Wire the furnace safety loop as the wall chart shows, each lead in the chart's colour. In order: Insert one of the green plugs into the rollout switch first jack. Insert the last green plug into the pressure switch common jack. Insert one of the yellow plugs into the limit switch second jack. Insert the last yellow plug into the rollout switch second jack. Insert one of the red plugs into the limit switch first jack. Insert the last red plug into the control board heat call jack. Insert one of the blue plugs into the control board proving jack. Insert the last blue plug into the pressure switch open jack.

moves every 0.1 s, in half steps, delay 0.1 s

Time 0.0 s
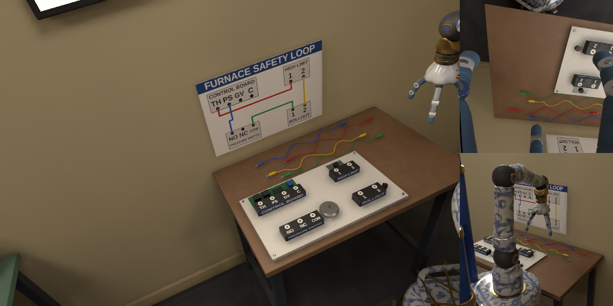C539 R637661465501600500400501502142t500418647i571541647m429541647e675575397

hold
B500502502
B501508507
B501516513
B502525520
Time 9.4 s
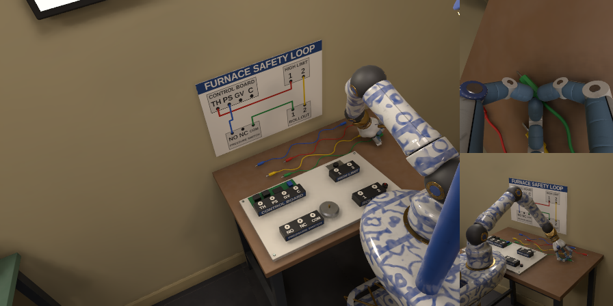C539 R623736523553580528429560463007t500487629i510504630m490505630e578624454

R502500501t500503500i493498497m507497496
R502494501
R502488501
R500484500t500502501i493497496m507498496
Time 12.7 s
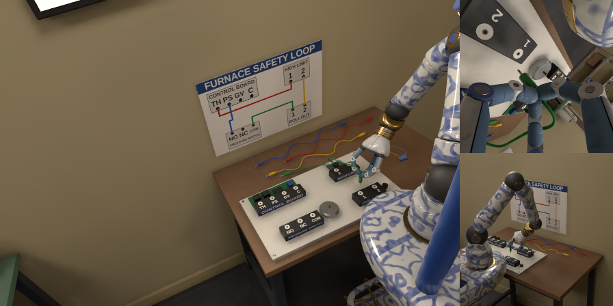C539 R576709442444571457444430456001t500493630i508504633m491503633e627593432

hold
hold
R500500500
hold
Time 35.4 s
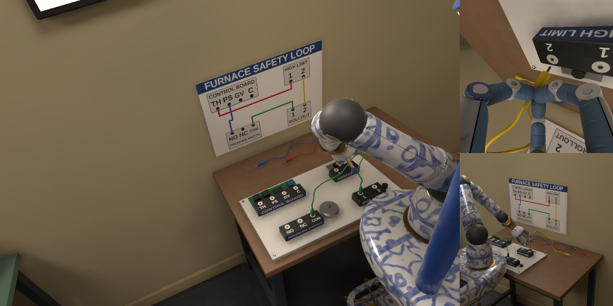C539 R577712478542574553411521541001t500490633i505502630m493507633e542606390

hold
hold
hold
hold
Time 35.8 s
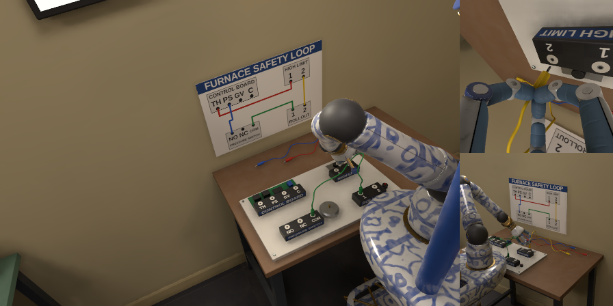C539 R577712479542574553411521541001t500490633i505502630m493507633e542606390

hold
hold
hold
R503504495504500502500
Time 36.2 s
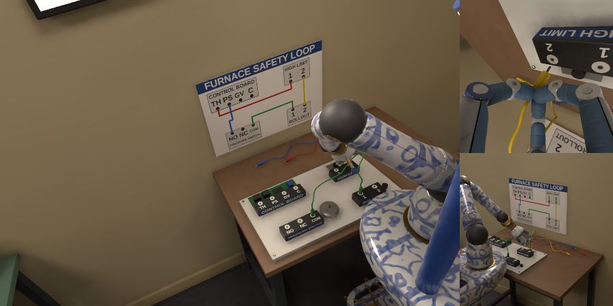C539 R577712479542574553411521541001t500490633i505502630m493507633e542606390

R506510492507500503500
R505510494
R503506497
R500506500
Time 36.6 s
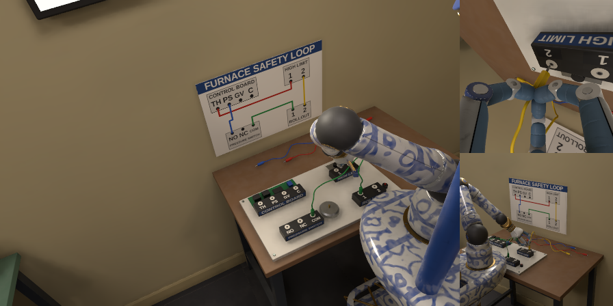C539 R578714477541572556411519541001t500490633i505502630m493507633e539609388

R498508499
R500512500
R502514501
R500516500
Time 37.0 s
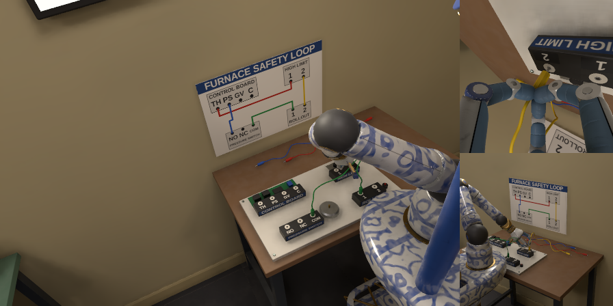C539 R578716477541572556411519541001t500490633i505502630m493507633e538611388

R500518500t500511492i489494491m514489488
R500520500t500513491i487493489m515488486
R502522501t500514490i486492487m517487484
Ri486492488
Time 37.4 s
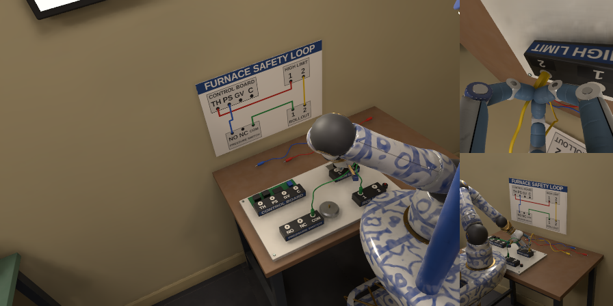C539 R578718477541572556411519542001t500490632i504502630m493507633e536614389

hold
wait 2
R501508503t500512492i489493490m516488485
R501504503t500505496i497498496m507492492
R501502503t500497500i507503502m497498498
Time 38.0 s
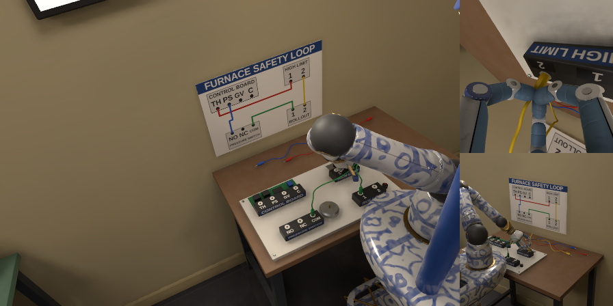C539 R578719477541572556411518541001t500490632i504502630m493508633e536614389

R501500503t500494501i510506503m493500499
R499496502t500493502m492501500
R499490497t500496501i507505503m495501501
R491468487i503502501
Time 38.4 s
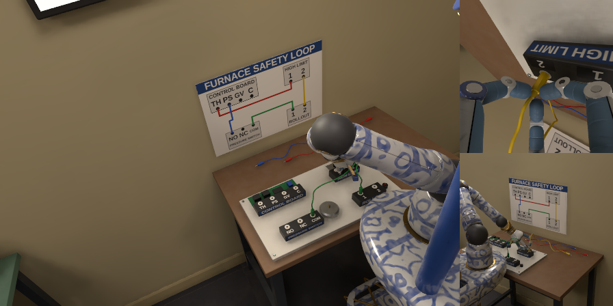C539 R577718477541573555411519541014t500484633i512507632m487508632e536613389

R485442480t500498500i503501500m498501500
R495418502494494495500t500493500i507504500m494504500
R516410538483486488500t500492500i507504500m493504500
R543430579475478482500
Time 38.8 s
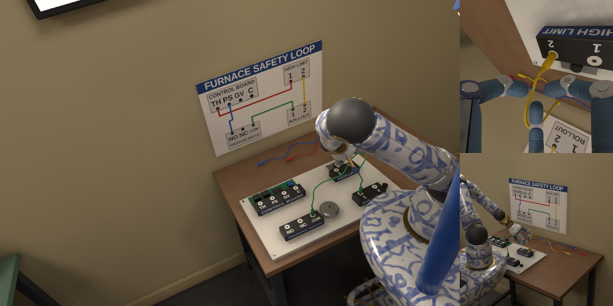C539 R576705476541573554410522538025t500479633i518510632m483510632e544603385

R561456607470474480500m497502500
R568478621465470475500
R569488622463468474500
R568500619463466474500
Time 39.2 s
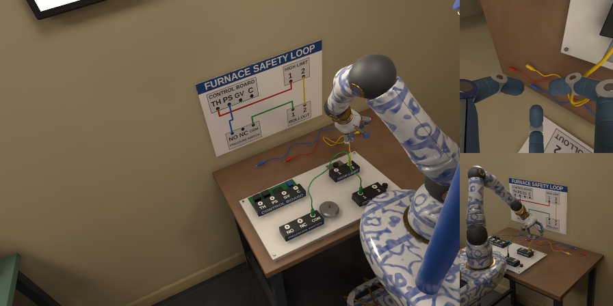C539 R589697498544579544410543512033t500475633i521512633m479512633e562592407

R567512619463466474500
R561538612463466474500
R554566602467470476500
R541596578473474481500
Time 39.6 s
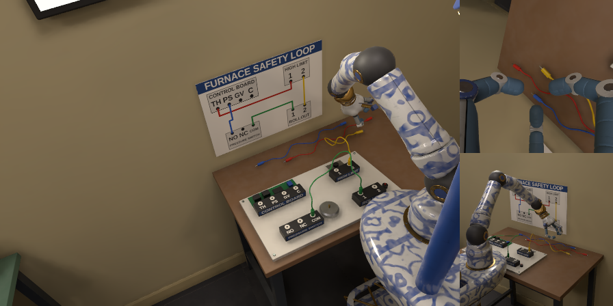C539 R603702522549581532421557478034t500475633i521512633m478513633e572600432

R526610554480480486500e495598577
R515602529489488491500e488584554
R507580514497494497500e488560532
R500544504
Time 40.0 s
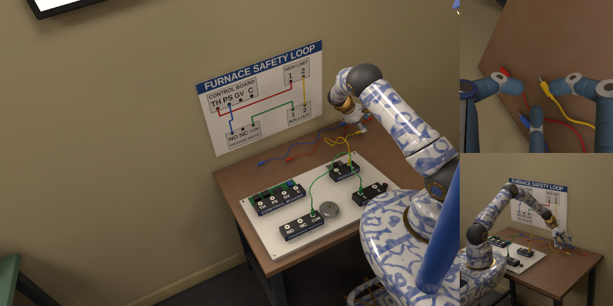C539 R608722532554580527430560462034t500475633i521512633m478513633e574619450

hold
hold
hold
hold
R494512508500516500500t500504500i498499500m502499500
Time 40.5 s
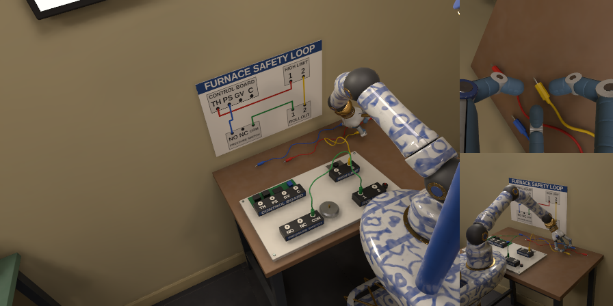C539 R608726532553580528430560462034t500475633i521512633m478513633e573623452

R487524518500530500500t500502499i499499499m501499499
R486536522500536500500t500504499i496497498m504497498
R488538517500532500500t500504500i496498500m504498500
R492536507500520500500
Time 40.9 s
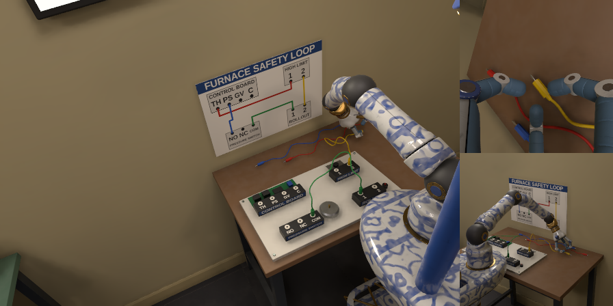C539 R606730535557580519424560475029t500478632i520511632m480511632e573633456

R497532503500508500500t500503501i497498501m503498501
R500518500t500503500i496498500m504498500
R500510500t500504500i496498500m504498500
Rt500504500i496499501m504499501
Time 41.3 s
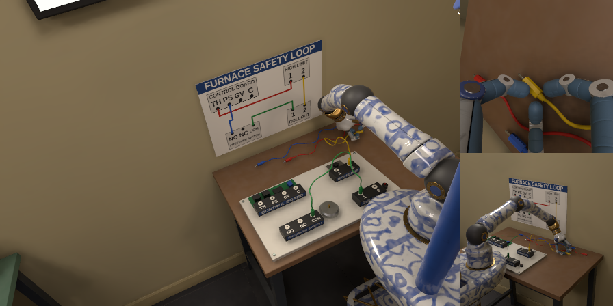C539 R605735536559580513422560482019t500483633i516507632m484508632e574641459

R503508499t500504500i496500501m504499501
R503510499t500502500i495500501m504499501
Rt500499500i495499500m505499500
Ri499502500m503500500
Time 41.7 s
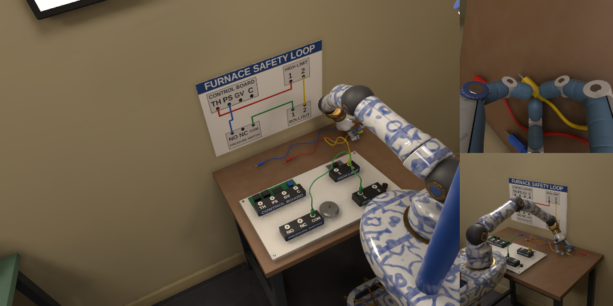C539 R605736536559580514422560482010t500486632i512505633m488505633e574641459

Rt500502498i496500497m504500497
R503504499t500504498i494500496m505500496
R503496499i494500497m505500497
R503490499i496500499m503500499
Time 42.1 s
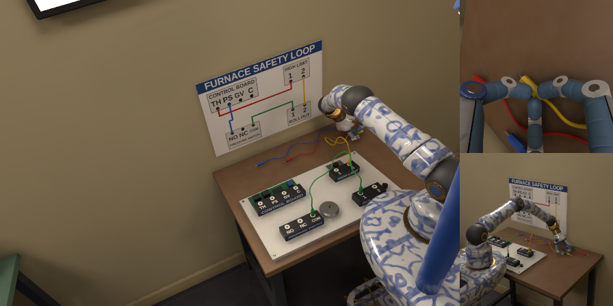C539 R605736536558580514422560482008t500486631i511504631m490504631e574641459

R503486499m504498498
R500480500t500502500i495498497m505498497
R500476500t500503499i494498496m506497496
R500470500t500503499i493497496m507497496
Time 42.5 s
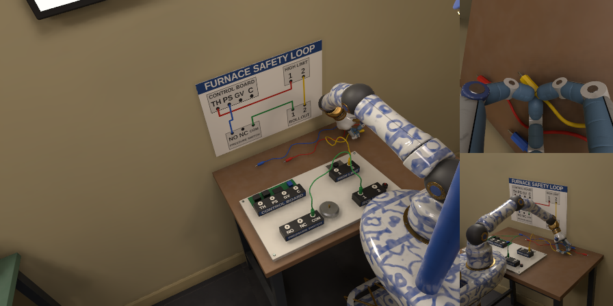C539 R606733536559580514422560482005t500489630i509504632m491504632e574639458

R500470500t500503499i492497495m508496495
R500482500t500503499i491497495m509497495
Rt500503499i491497494m510497494
hold
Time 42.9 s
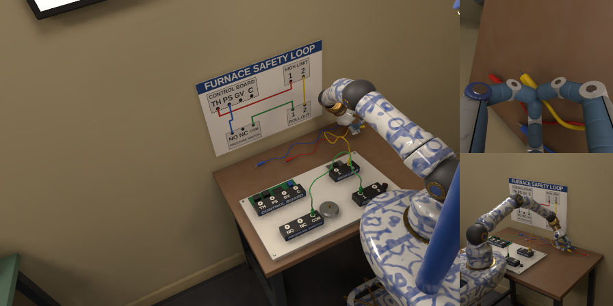C539 R605728536559580514422560482002t500492629i509503632m491503632e574636457

R500498500t500503499i490497494
hold
hold
Ri490496493m511496493
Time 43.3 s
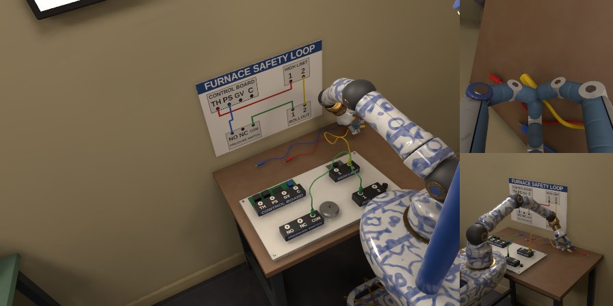C539 R605728536559580514422560482002t500492630i509503632m491503632e574635457

R501496498t500504498i488495492m512495492
R500470496499500502500t500507496i485493488m516493488
R498436490499500506500t500508495i484493487m516493487
R497400477497500516500i483493487m517492486
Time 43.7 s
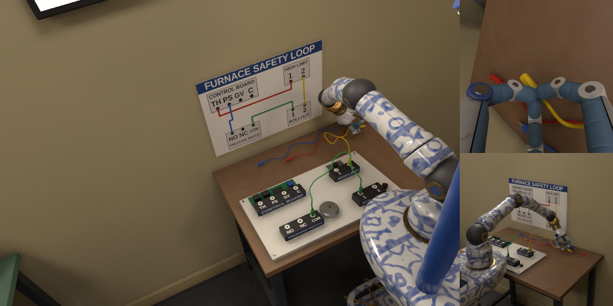C539 R605726535558580513422560482001t500493630i509503633m491503633e574634457

R497380463494500528500t500509494i482492485m518492485
R495376445491500538500
R492386426488500545500t500510493i481491484m519491483
R490406403487500551500
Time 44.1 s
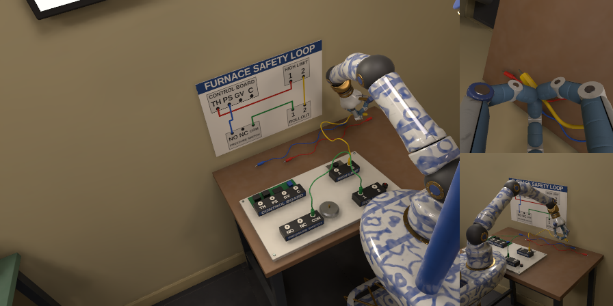C539 R604704528543589511413545480001t500493630i509503633m491503633e583611448

R486430386487500553500
R484456376486500555500
R483476369484500559500
R484490367484500559500
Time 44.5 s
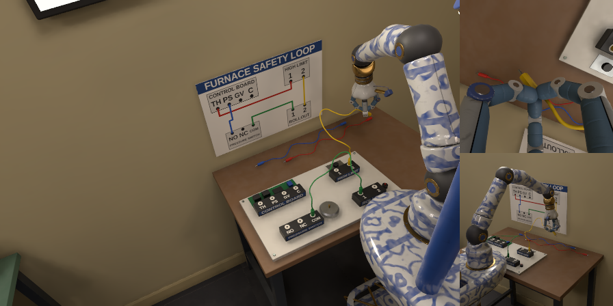C539 R600689505508600504403509477001t500493630i509503633m491503633e599590430

R482498366484500559500
R482506366485500557500
R482514366486500555500
R483528369487500551500
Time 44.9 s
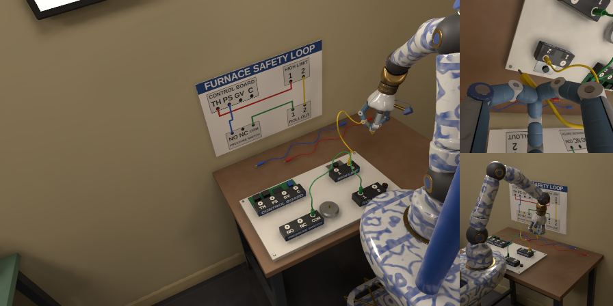C539 R595688477468595495408468478001t500493630i509503633m491503633e610581415

R483546378488500545500e522504504
R486572397489500539500
R489592418490500531500
R494590447494500517500
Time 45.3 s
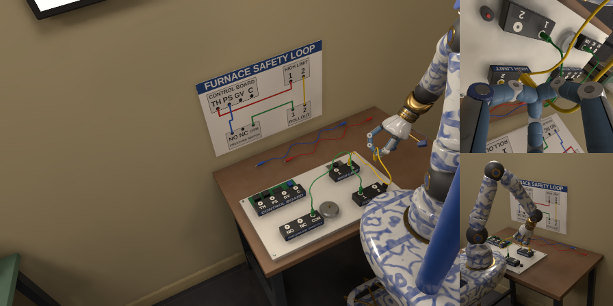C539 R591697452439579489423438482001t500493630i509503633m491503633e615581414

R497570472497500505500
R498536490
R501512498
hold
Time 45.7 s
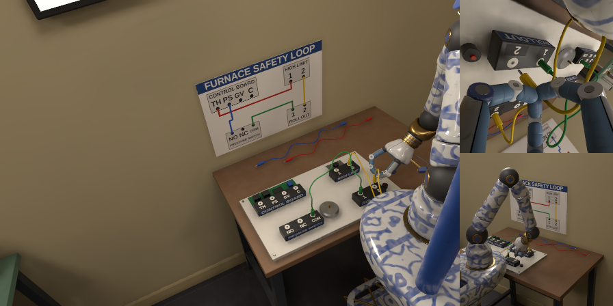C539 R589712444433573487429432483001t500493630i509503633m491503633e623589427

R500500500
hold
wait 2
R503506499501500503500
R505512498502500505500
